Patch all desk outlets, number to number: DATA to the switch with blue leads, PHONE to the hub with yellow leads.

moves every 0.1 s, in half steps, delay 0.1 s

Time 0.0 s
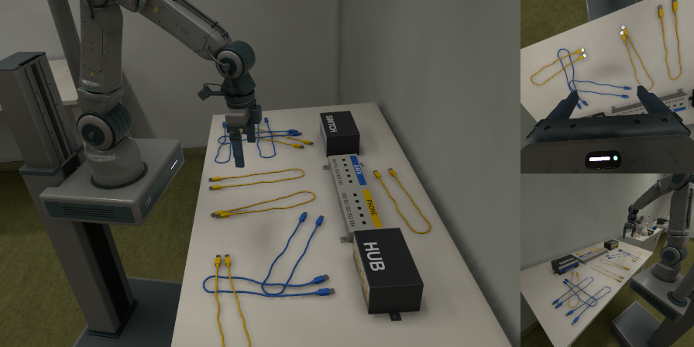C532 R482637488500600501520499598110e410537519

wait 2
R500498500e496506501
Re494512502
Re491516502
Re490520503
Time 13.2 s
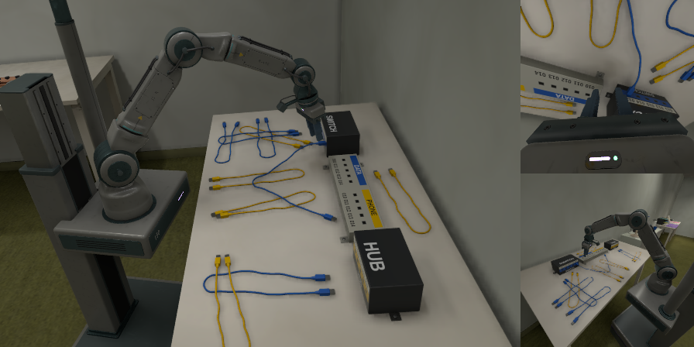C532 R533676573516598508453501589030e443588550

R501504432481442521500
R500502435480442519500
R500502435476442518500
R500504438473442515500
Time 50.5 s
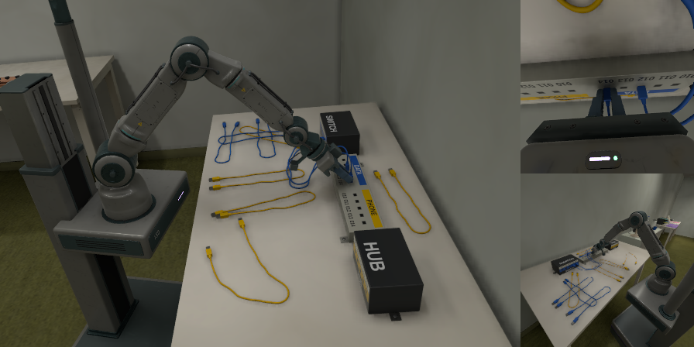C532 R554692534567574499499502600013e449590535

hold
R500500500498500501500
hold
hold
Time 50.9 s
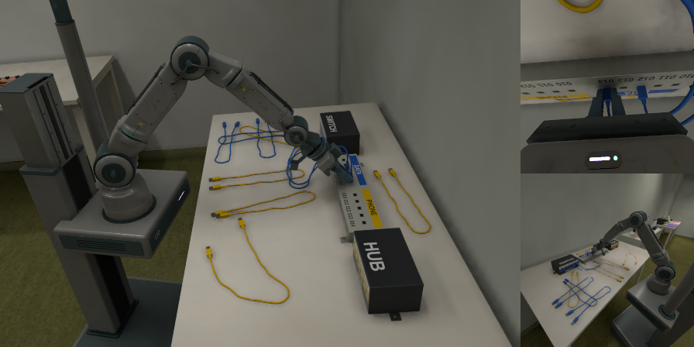C532 R554692534567574499499502600013e449590535

R500500500500500500510
hold
R496496501
R477474501
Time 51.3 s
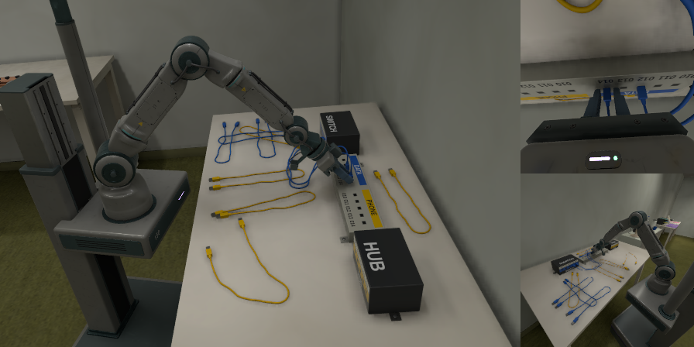C532 R554692534567574499500502600023e449590535

R459448498500498503500
R454424491501488507500
R464418485499474514497
R488430476497460521500e472482409
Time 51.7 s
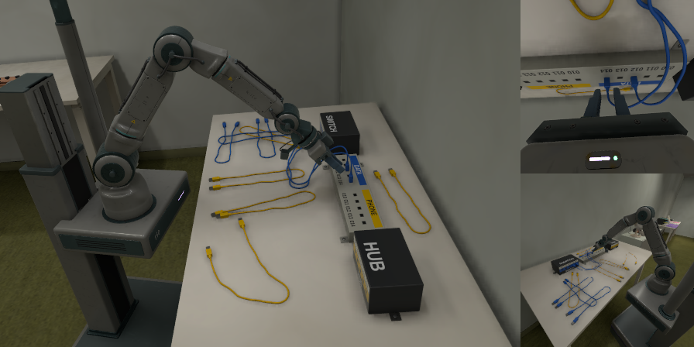C532 R546680534564576503493502600023e440582532

R508446472493448526500
R519470466492442528500
R518486462490442526500
R515498462488444526500
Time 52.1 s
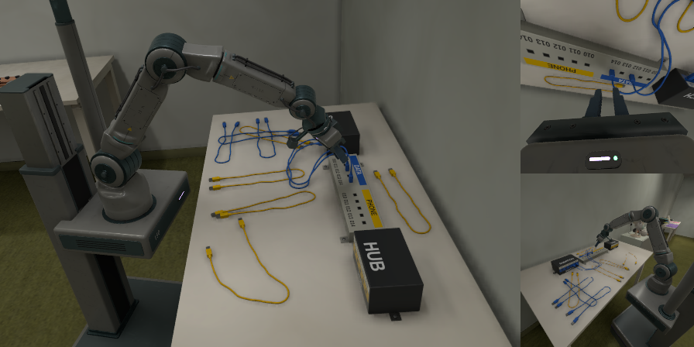C532 R548670527545587519456503590020e439582514

R513504466484444524500
R512508467482444522500
R510512468481444521500
R509512470478444518500
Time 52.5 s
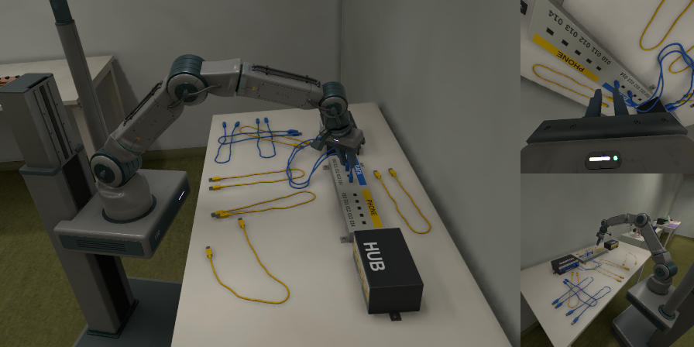C532 R550670519520596522423502563020e451594507

R509512470476446515500
R507510468473446512500
R510512468472444510500
R516510466471444506500
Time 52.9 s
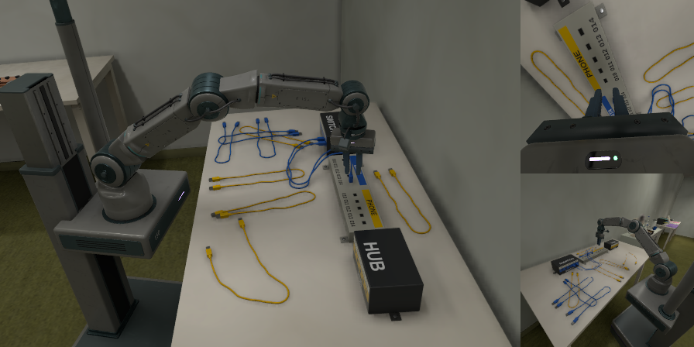C532 R552673512503600508403501526020e461607508

R522510464471444503500
R523510465472444500500
R526512465472444497500
R533510465472444495500
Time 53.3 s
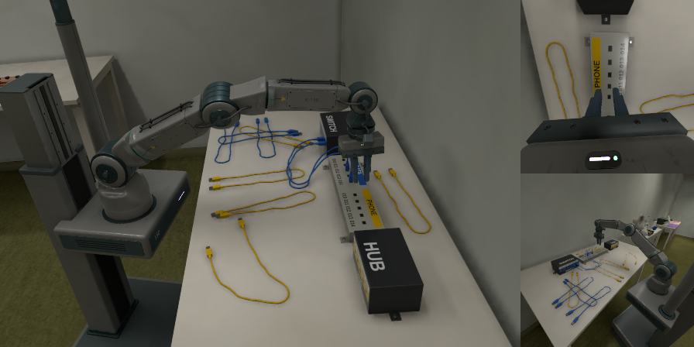C532 R557676505502599488401501484020e467615512

R542510463474446490500
R550512463474444488500
R553514464476444486500
R560518463479444484500
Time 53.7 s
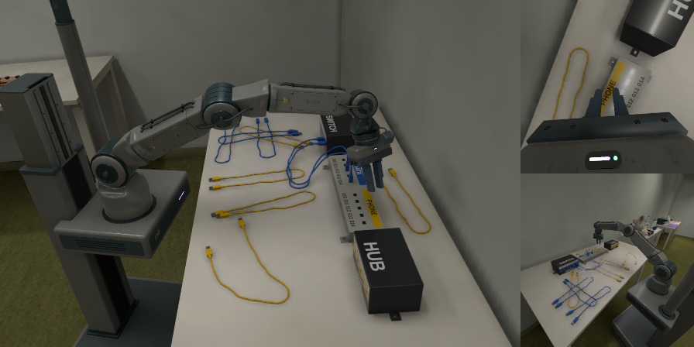C532 R566678497518595473417500445020e468616513

R567522462479444481500
R572528461482444478500
R576534463485444476500
R576542460487444475500
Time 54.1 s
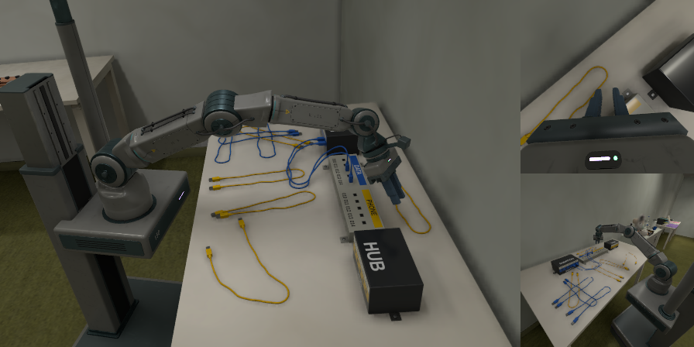C532 R581684489543586472446500416020e468619509

R572550464490448475500
R557548471496466483500
R540538480498484491500
R521522491
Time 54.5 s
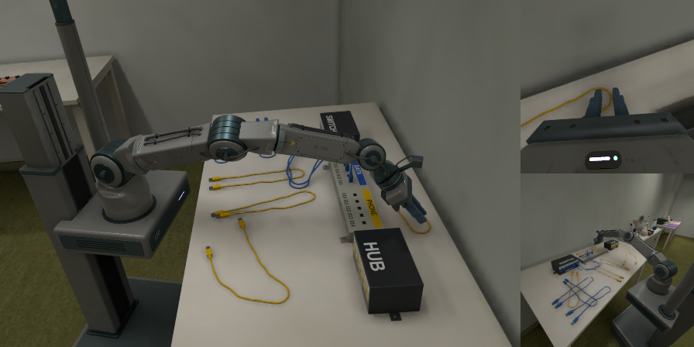C532 R594693482561577483474499403020e471632500

R507508496502500499500
hold
hold
hold
hold
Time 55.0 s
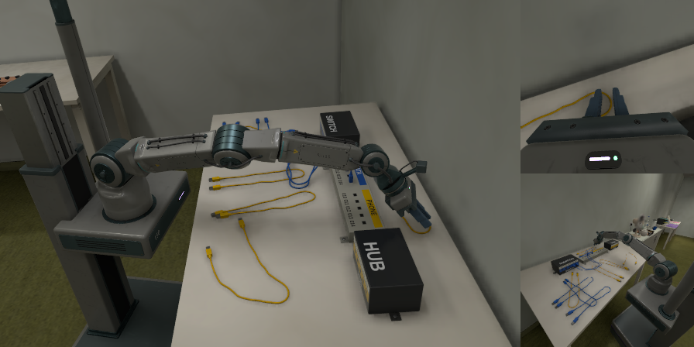C532 R596695481562577484475500403020e473638500

hold
R497516497
R498530494
R498534494
R499528498
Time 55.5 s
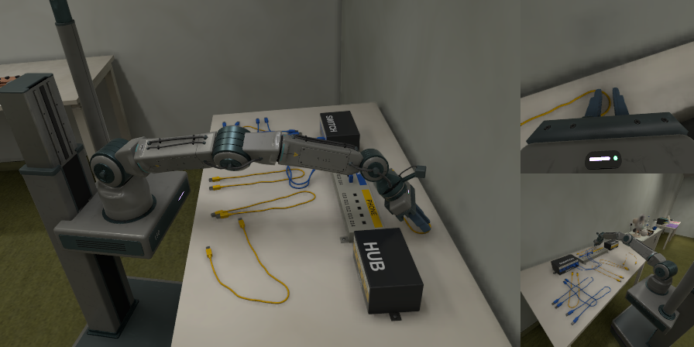C532 R596699480562577484475500403020e473639499

R500518500
R500510500
R500504500
hold
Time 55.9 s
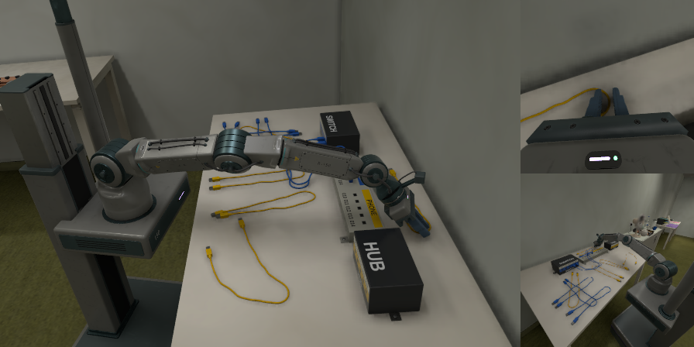C532 R596702480562576484475500403020e473641499

R500502500500500500480
hold
hold
hold
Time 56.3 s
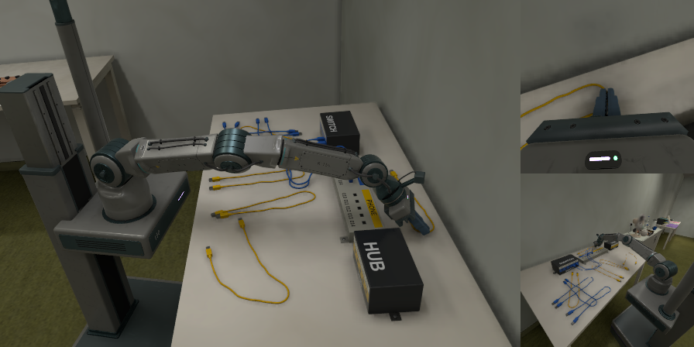C532 R596702480563576484475500403002e473641499

hold
hold
R493476498
R487446497500502503500
R482412500501504504500
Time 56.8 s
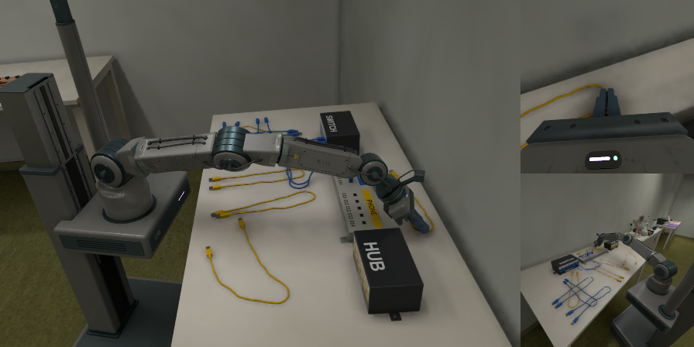C532 R595699480562577484475500403002e472639498

R477398501502508506500
R474390500502510509500
R474388500503510510500
R474390500503512510500
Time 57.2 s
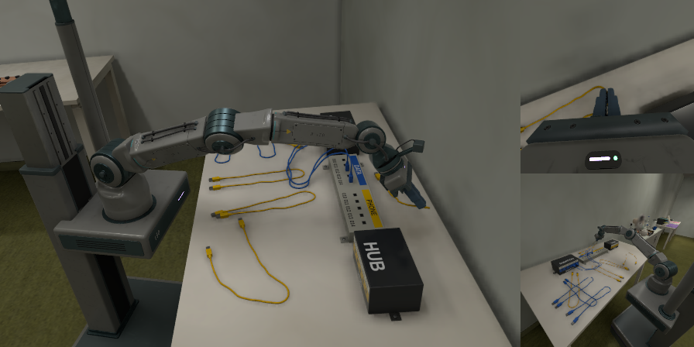C532 R590677480557580482470500405002e469627499

R469390500503512510500
R454398501503512510500
R439410501505514512500
R421436498505514512500
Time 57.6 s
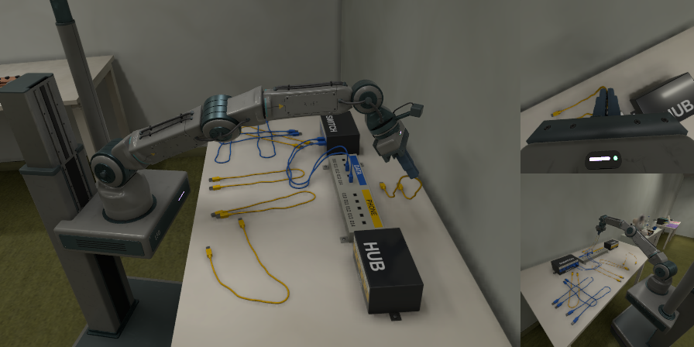C532 R582655480549584479461500408002e467619503

R409464500506512511500
R396492500506512511500
R388512499507514512500
R384526492506514513500e418428482
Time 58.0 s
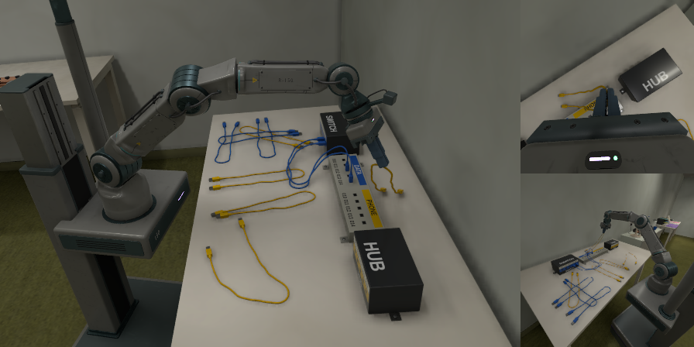C532 R562648480541589478453500412002e452598500

R384526479507514515500e423442483
R390522464509516514500
R395518452509516514500
R401514440509514514500
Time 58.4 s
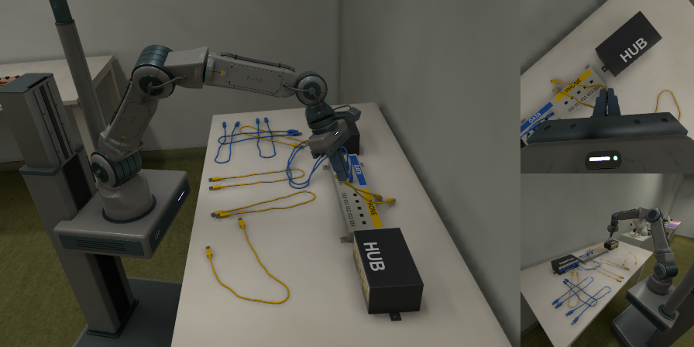C532 R537653475530593479443500418002e435584497

R407508429510514512500
R413504424509514511500
R418504420509516511500
R420508419509516511500
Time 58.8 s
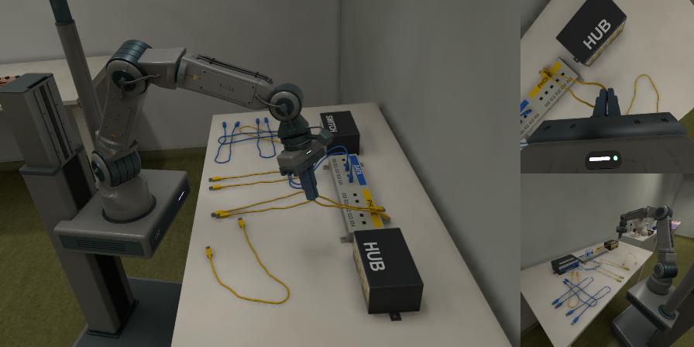C532 R518655460520596483435500424002e424579493

R420516419509514511500
R422528422509512511500
R425540425509514511500
R431556430510514509500
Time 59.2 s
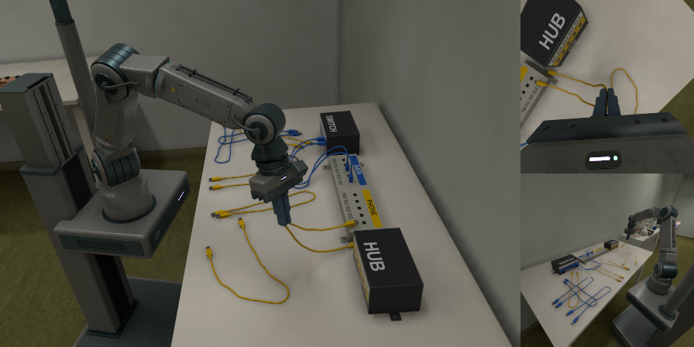C532 R501659442511599488427500432002e417579487

R436566436509512508500
R441578442508512506500
R448586447508512506500
R452592451508510506500
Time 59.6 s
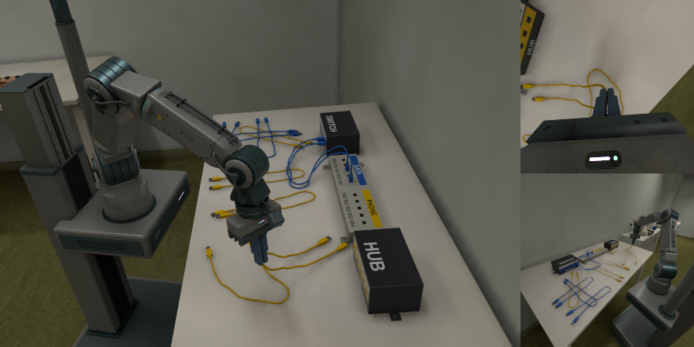C532 R487675429504600494421500439002e415583478

R453592453508510506500
R456588456507508505500
R459584456504506505500
R465570464501504502500
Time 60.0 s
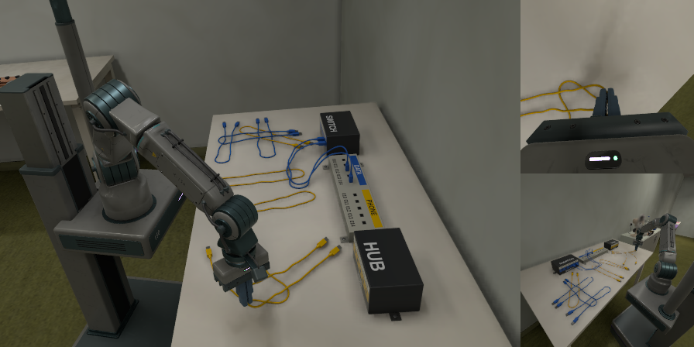C532 R477694419500600500417500445002e416592468

R473552473500502500540
R483530483500502500540
R495512494500500500528
hold
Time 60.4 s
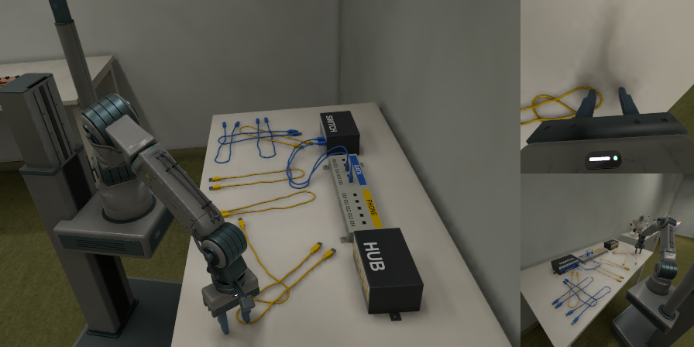C532 R472703413500600500416500446046e415597462

hold
R504494502
R505476503
R504448502
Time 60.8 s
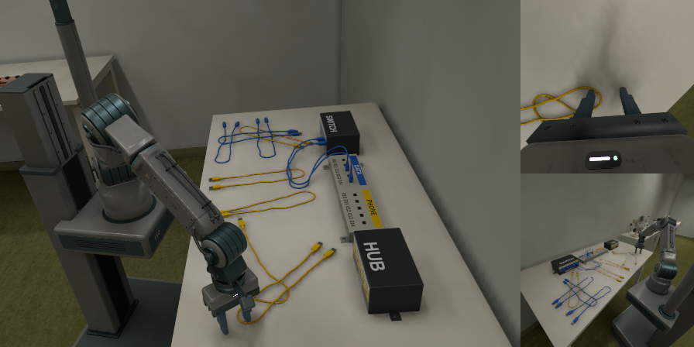C532 R472702413500600500416500446046e415597462

R498428501
R498442501
hold
hold
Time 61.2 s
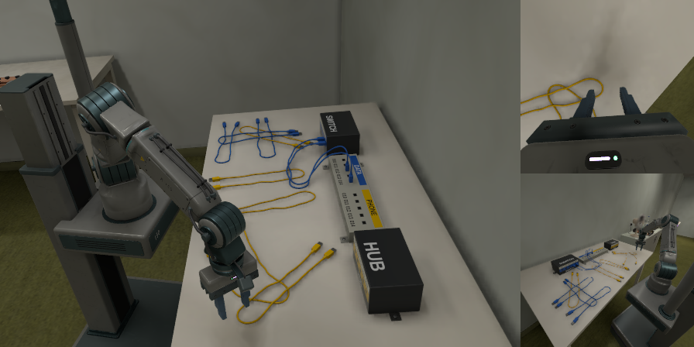C532 R472690414500600500416500446046e413592465

R502500499
R500498500500500500484
R517492514501510502500
R541482536505524503500
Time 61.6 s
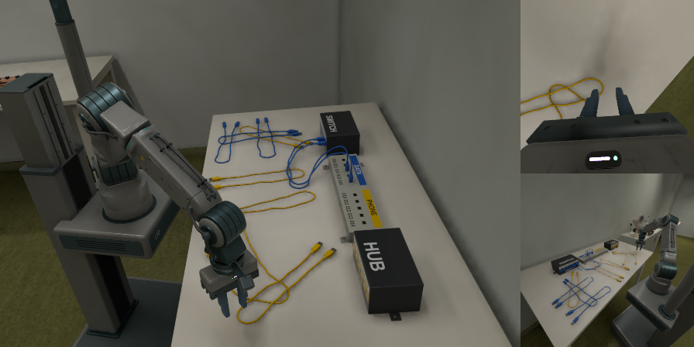C532 R473690414499600501416500447030e413592465

R563482557509538505500
R576488570514552504500
R580496571517558504500
R579498570518560503500
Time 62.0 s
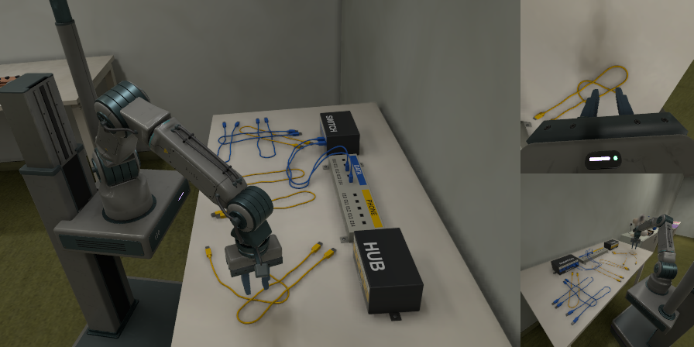C532 R487687426498600510403500476030e421593469

R573500566518560500500
R569500565517560499500
R572500565517560496500
R573500566516560494500
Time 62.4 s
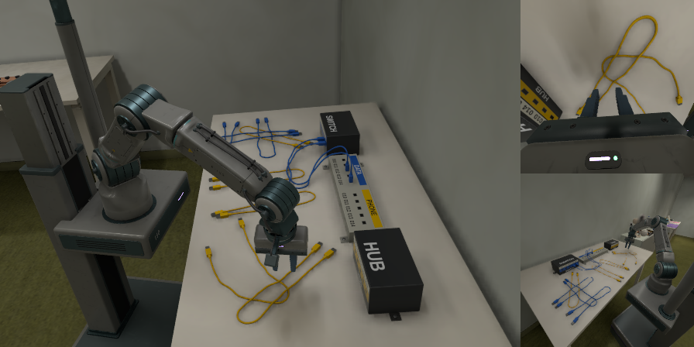C532 R503687441504597523402500520030e430597471

R576502570516560492500
R578506573515558490500
R575516568512552490500
R567524559509542490500
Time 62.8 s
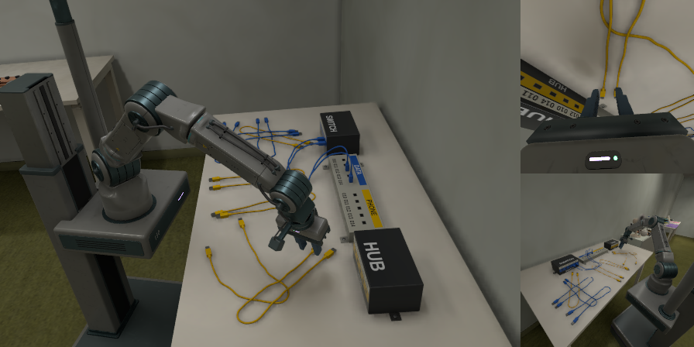C532 R519688456521593529420500560030e434597475

R550526544505528493500
R531528528503514497500
R517520514
R507508505
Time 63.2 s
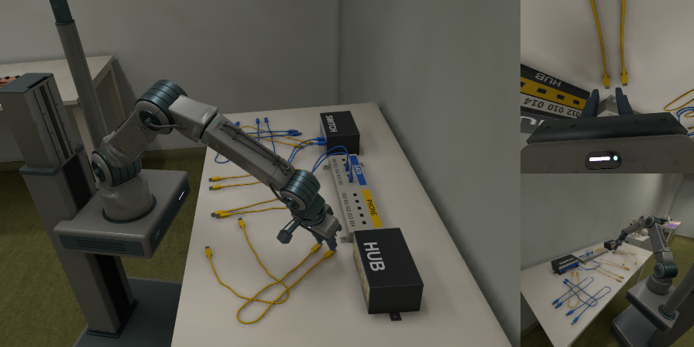C532 R529694465529591528432499573030e439598479

hold
hold
hold
R501520502
R503538503
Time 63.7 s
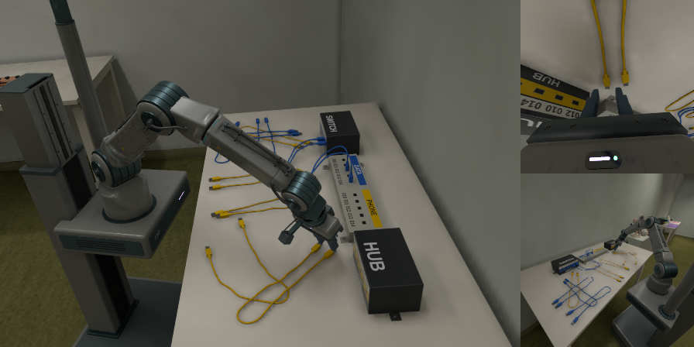C532 R529694465529591528432500573030e440599479

R503540503
R501528502
R500518500
R500512500
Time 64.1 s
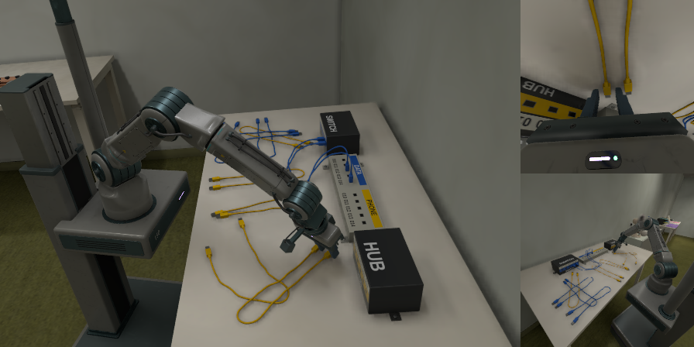C532 R530701465530591528432500573030e442602477

R500504500499500498500
R500500500499500498470
hold
hold
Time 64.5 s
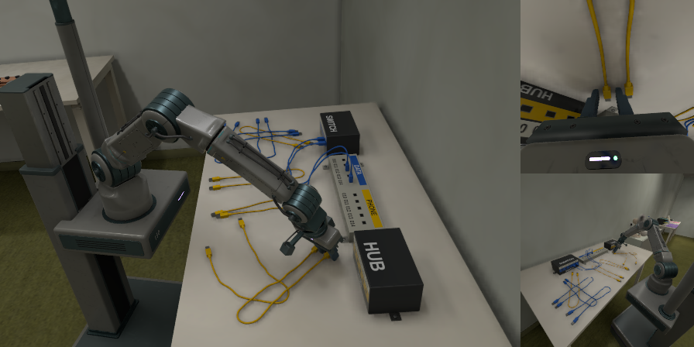C532 R530703465530591527432500573018e442603477

hold
R499494498
R500468497500504500500
R501434494500510500500
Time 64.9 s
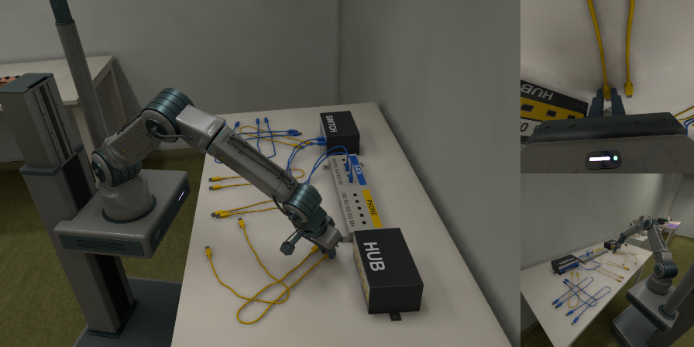C532 R530702465530591527432500573013e442602477

R500406487500528500500
R500394474500546500500
R505412449500556500500
R513444424500560500500
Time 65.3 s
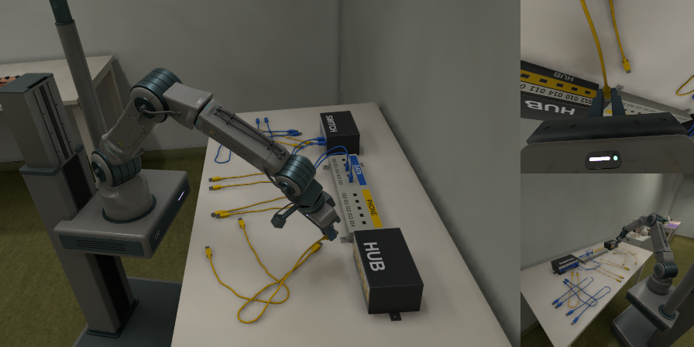C532 R530682461536591519452500588013e437593483

R520488411502560499500
R520522411499556498500
R514554436499538498500
R508570465499520498500
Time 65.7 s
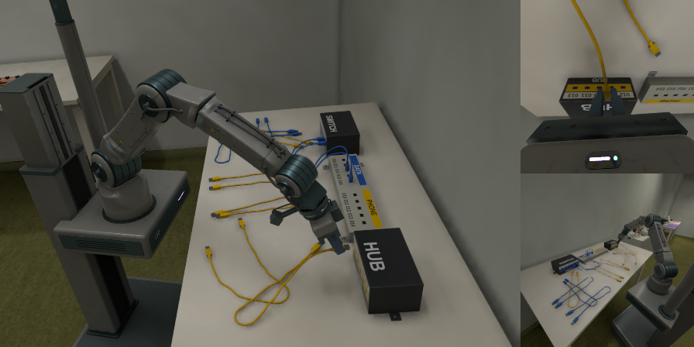C532 R534681443541591503492500600013e439594485

R503566487500508500500
R500548497
R498524501
hold
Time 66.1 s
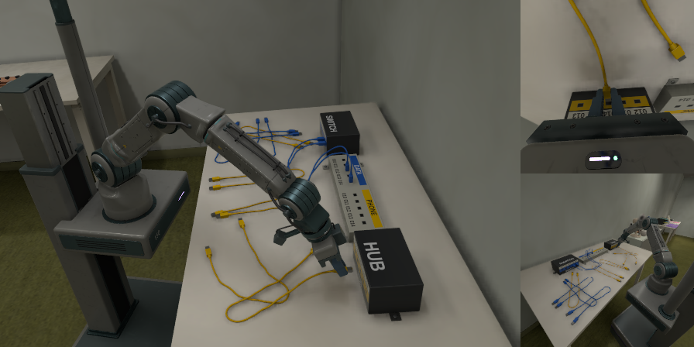C532 R534693440541591501498500600013e443600482

R500500500
hold
R500500500
hold
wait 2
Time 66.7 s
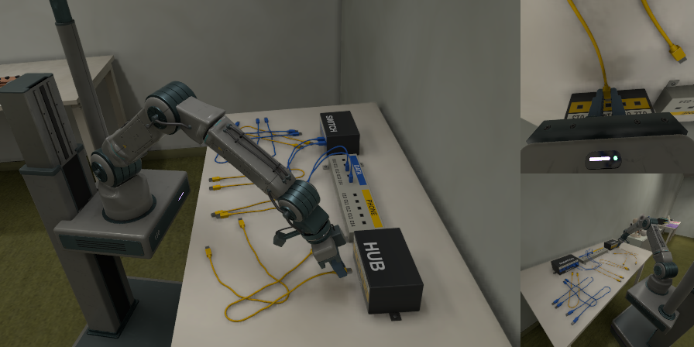C532 R534694440541591501498500600013e443600481

R511498501500502503500
R524496501502502506500
R525498502
R520500499
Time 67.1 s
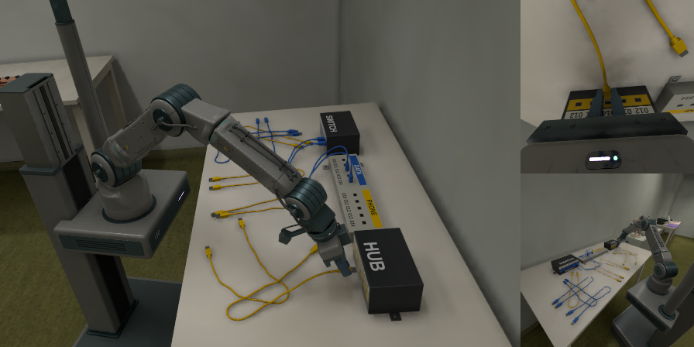C532 R537693440538592502499499600013e446602482

R521498501
R523500502500500497500
R517498502
hold
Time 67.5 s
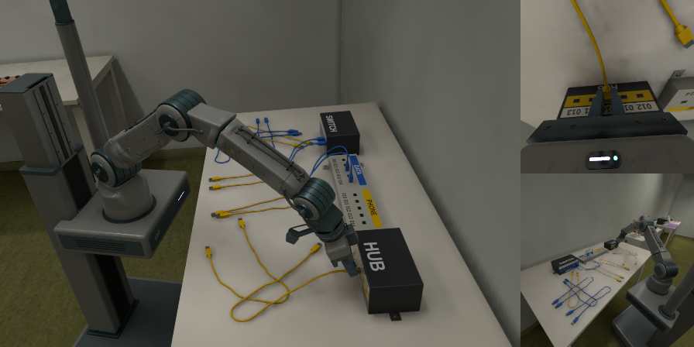C532 R541693440538592502499498600013e449605482

hold
R517498504499500496500
R524500506499500493500
R529500507500500490500
R535500508500500490500
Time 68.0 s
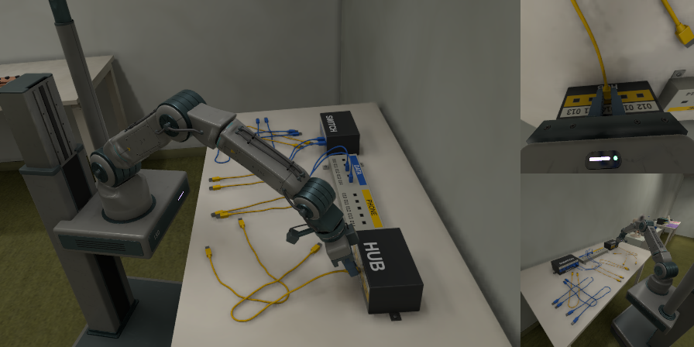C532 R541693440539592501499499600013e449606482

R538500508500500490500
R539500509
R533500509501500492500
R530500509
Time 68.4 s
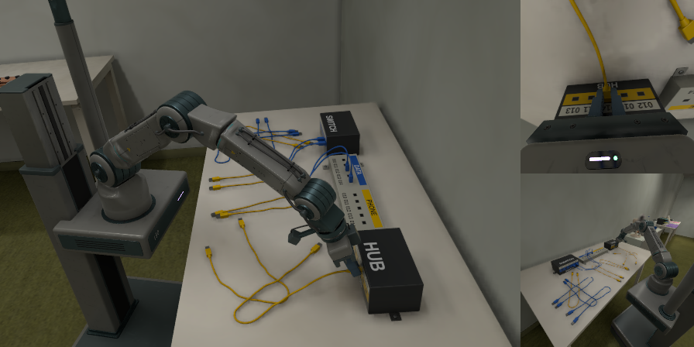C532 R542694440540592501499499600013e449607482

R516498507502500496500
R504498505500500500500
R501498504
R501498504
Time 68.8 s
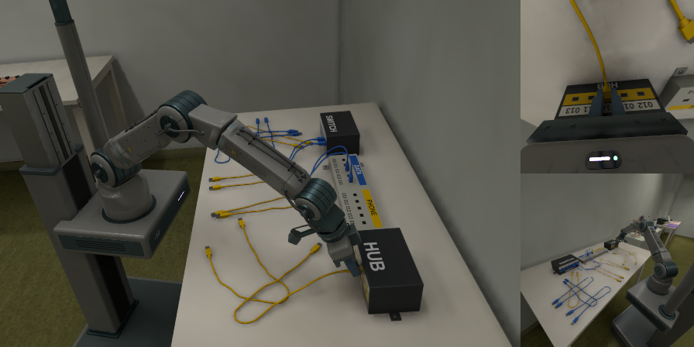C532 R542694440540592501499499600013e449606482

hold
R502498506
R500500500500500500500
hold
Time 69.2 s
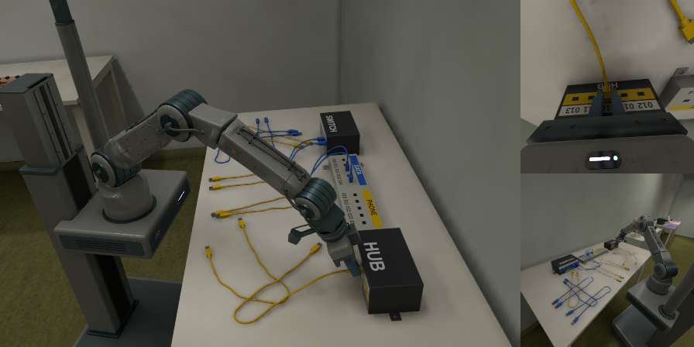C532 R542694440540592501499500600013e449606482

hold
R500500503
R500500503500500500510
hold
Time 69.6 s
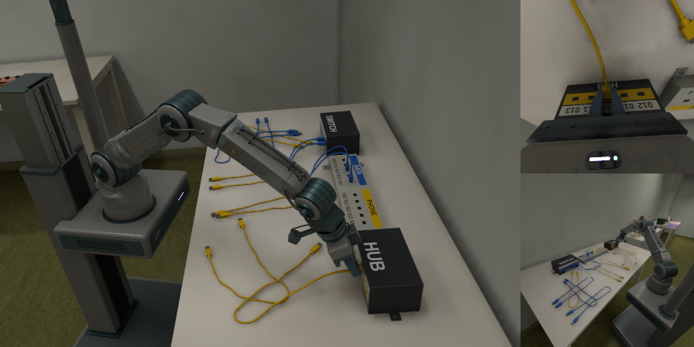C532 R542694440540592501499500600013e449606482

R498496501
R487474500501500502500
R474444500
R467428507502512506500
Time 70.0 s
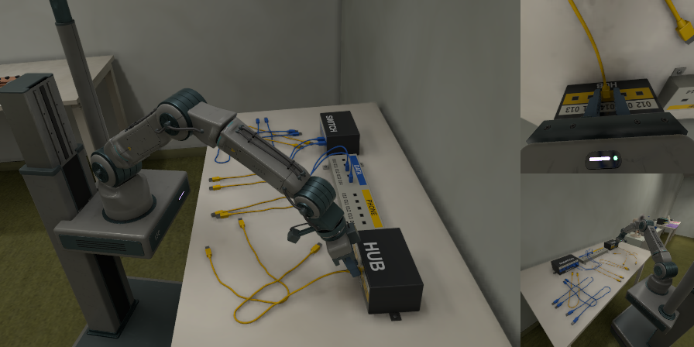C532 R541692440539592501499499600023e448604483

R466430518502526512507
R473454527502540522500
R481476531505550527500
R489492530509556529500
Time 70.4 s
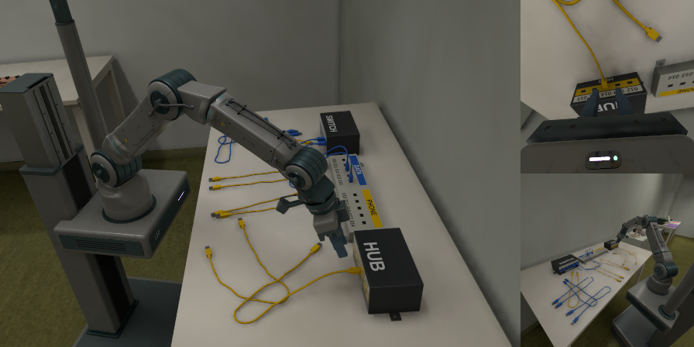C532 R534678443531595496517498599030e445595491

R489498530511558529500
R487500529515558527500
R489504527516556526500
R488504526520556525500
